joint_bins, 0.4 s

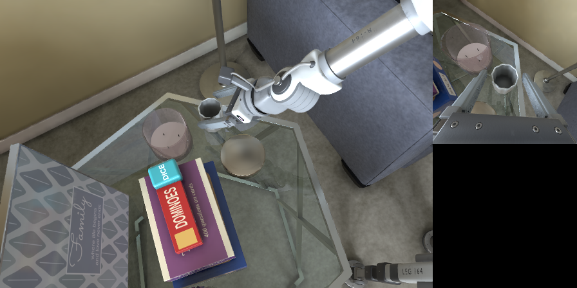R joints 46 69 36 87 -142 20 -73, 685 -246 666, 69 -17 -71, -24 -97 0, 74. Torso joints 159. Camera 555 101 1292, 15 -38 -91, -98 -17 -9

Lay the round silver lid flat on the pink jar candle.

129 119 126 134 136 123 129 235 128
